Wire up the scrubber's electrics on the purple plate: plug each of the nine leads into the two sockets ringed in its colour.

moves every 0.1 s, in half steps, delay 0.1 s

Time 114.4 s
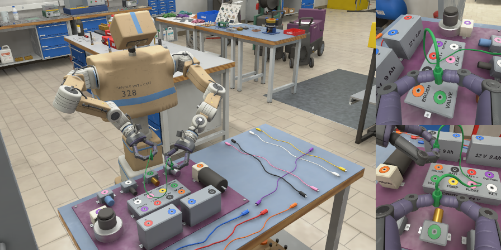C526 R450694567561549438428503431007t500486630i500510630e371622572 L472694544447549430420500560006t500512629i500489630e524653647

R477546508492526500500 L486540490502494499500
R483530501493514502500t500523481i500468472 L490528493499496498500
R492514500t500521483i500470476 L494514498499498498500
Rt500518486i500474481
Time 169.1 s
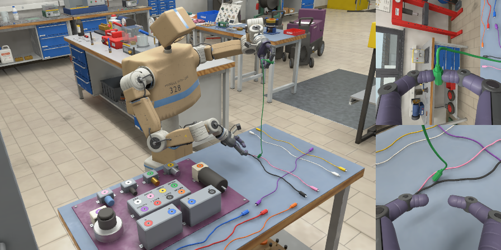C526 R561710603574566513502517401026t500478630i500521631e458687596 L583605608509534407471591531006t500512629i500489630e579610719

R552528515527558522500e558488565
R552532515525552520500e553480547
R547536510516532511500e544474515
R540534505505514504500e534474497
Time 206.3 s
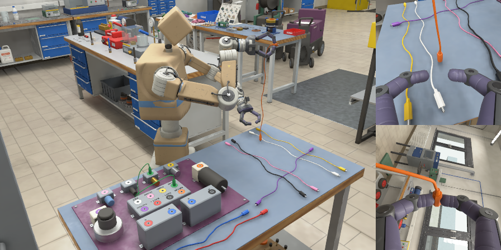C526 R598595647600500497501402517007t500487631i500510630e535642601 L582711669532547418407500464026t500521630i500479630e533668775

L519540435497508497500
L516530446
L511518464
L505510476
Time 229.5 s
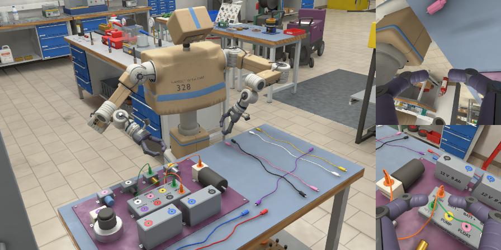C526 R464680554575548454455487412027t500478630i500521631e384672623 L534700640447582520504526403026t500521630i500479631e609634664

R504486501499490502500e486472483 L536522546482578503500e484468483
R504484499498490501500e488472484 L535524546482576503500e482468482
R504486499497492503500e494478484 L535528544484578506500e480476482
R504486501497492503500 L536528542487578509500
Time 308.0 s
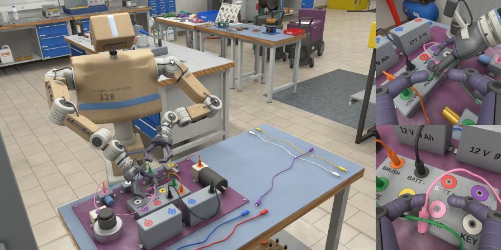C526 R452711528565565460445503417026t500478631i500520631e362637575 L455692554475541412404500527026t500522630i500479630e520671651

hold
hold
hold
R494498505495500496500
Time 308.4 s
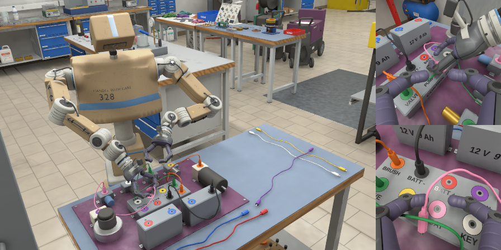C526 R453711528565565460445503417026t500479630i500521631e362637575 L455692554475541412404500527026t500522630i500479630e520671651

R492500506492500493500
R491500508489500488500
R490500507487500488500
R491500508488500490500
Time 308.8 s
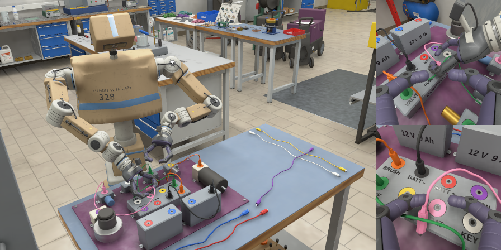C526 R452711529568558456445501417026t500479630i500521631e359638574 L455692554475541412404500527026t500522630i500479630e520671651

R493498504492500491500
R494498505
hold
hold
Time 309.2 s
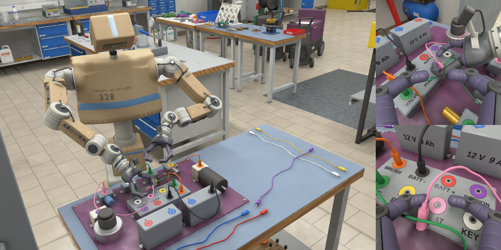C526 R451711529571553453445500417026t500479630i500521631e356641574 L455692554475541412404500527026t500522630i500479630e520671651

hold
R501498502503502505500t500500499 L509484517502504499500
R505498504507504510500 L525470535502508499500
R508496507512506516500 L547454553505518497500e570428533
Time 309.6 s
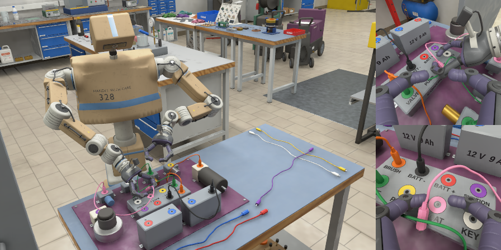C526 R451712529569555453444500417026t500479630i500521631e356641574 L456690556474542413404500529026t500522630i500479630e521670651

R505496510515508519500 L558450565507524498500e580406546
R502494507514508517500t500500501 L557456562509522498500e564416550
R500496506511506514500 L542468550507518498500e533464549
R499496504509504511500 L532472541505516497500e504518549
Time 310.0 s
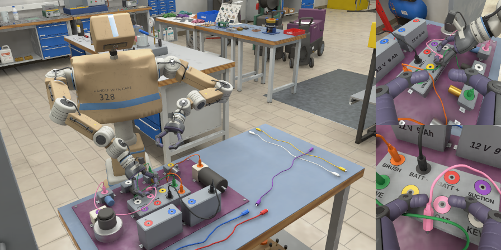C526 R452712531560567456440501420026t500479630i500521631e362637575 L467681568463545419409500542026t500522630i500479630e535655660

R496498505511504512500 L532476539505514497500e483552543
R496498507514506515500 L535480537505512497500e477556535
R497498510517508520500 L532484534503508497500e481542523
R495496511519510520500 L519490522502504499500e488522511
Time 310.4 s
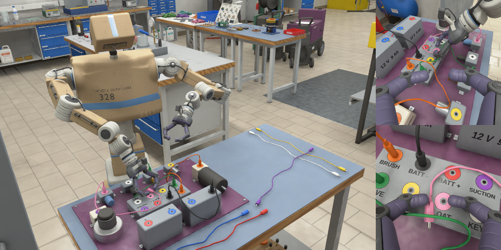C526 R452712531552576460437502422026t500479630i500521631e368634577 L474677576456548424413500550026t500522630i500479630e534661670

R492498512519510520500
R489498516518510518500
R487500517514508515500
R485500516
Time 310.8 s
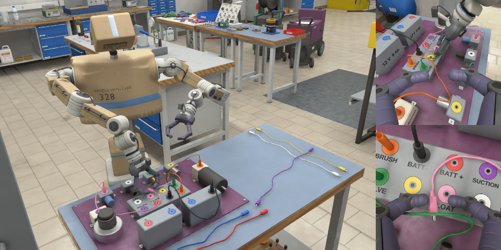C526 R451713534539586468432503427026t500479630i500521631e378633583 L475677578455549425414500551026t500522630i500479630e533664672

R485500514503502503500
R488500511
hold
L498496501
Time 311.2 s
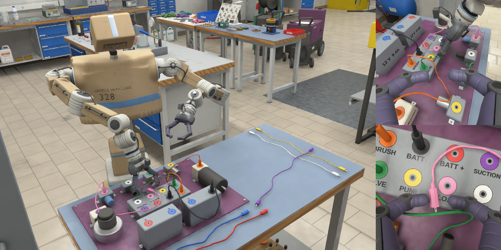C526 R449714536536588470431503428026t500479630i500521631e379632583 L475677578455549425414500551026t500522630i500479630e533664672

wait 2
Rt500500499
R495496503
R493496502
hold
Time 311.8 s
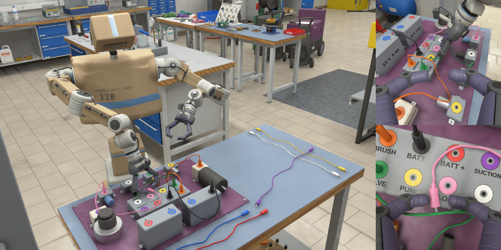C526 R449714536536588470431503428026t500479630i500521631e379632583 L475677577455549425414500551026t500522630i500479630e533664671

hold
hold
hold
R493498504 B500500502
R489498503t500500501 B501500503
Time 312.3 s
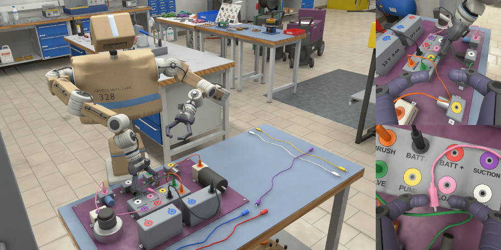C526 R449714536536588470431503428026t500479630i500521631e378632583 L475677577455549425414500551026t500522630i500479630e533664671

R485496502500502500500 B502501505
R481496501 B502501506
R479498502500504500500 B502501508
R475496501 B502501510
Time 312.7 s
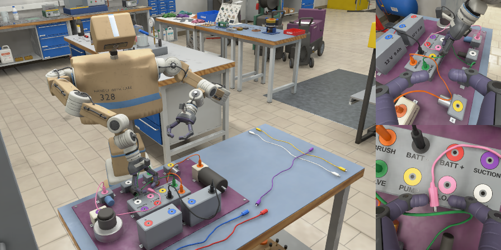C526 R449714536536588470431503428026t500478630i500521631e377631581 L477677578456549424413500550026t500522630i500479630e533664673

R471496500500504500500 B503501511
R469496499500506500500 B503501512
R466498501500506500500 B504501514
R463498499500506500500 B504502516
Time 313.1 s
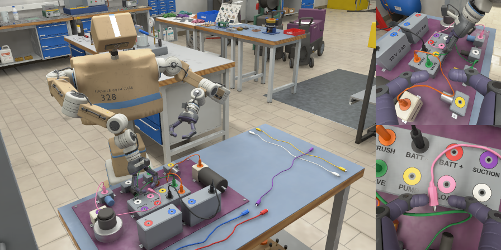C526 R448714536536588469430503428026t500478630i500521631e375630576 L481677580459549423412500547026t500522630i500479630e534664676

R460498501500506500500 B504502517
R458498500500508500500t500500499 B504502518
R456496500500508500500 B505502519
R454496499500508500500 B506502520
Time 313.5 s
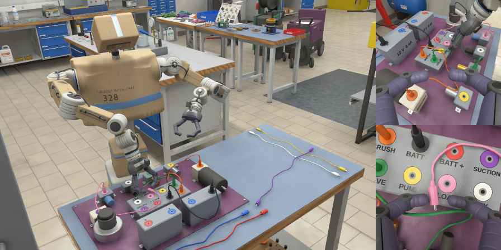C526 R448714536536588469430503428026t500478630i500521631e374629569 L486677582463549421409500542026t500522630i500479630e534664681

R451496498500508500500 B506502521
R448498499500508500500 B506502522
R446498499500508500500 B506503523
R446498499500510500500 B506503524
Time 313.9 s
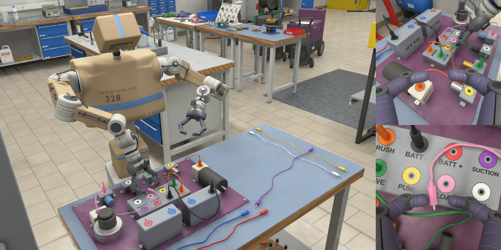C526 R448714536536588469431503428026t500478630i500521631e373627561 L493677585468549419407500537026t500522630i500479630e535664686

R446498499500510500500 B506503525
R444498500500510500500 B506503525
R442498500500510500500t500500501 B507503525
R440496497500510500500 B507503526
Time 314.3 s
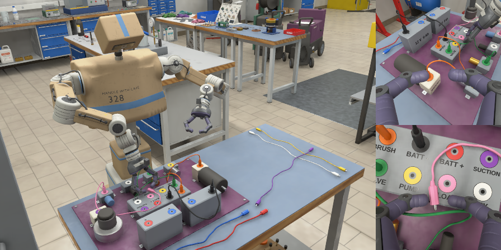C526 R448714536536588469430503428026t500478630i500521631e374626554 L500677590473549417405500530026t500522630i500479630e535664694

R442496498500510500500 B507502526
R440498499502510501500 B507503526
R440498499502510501500 B507503526
R442498498500510500500 B506503526
